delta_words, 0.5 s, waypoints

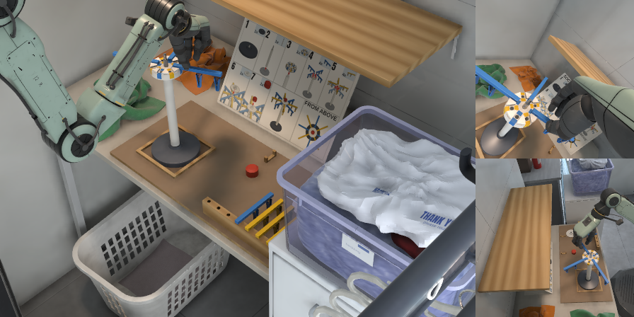R -158 1092 1560, 3 100 5, 34 -5 94, 19, tips 19 37 149, 30 75 150, 8 75 150, -13 48 80. Camera 1437, -2 68 73, 100 3 0

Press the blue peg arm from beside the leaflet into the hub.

R down 23 open 1t500500500i501500500m500500500r500500500
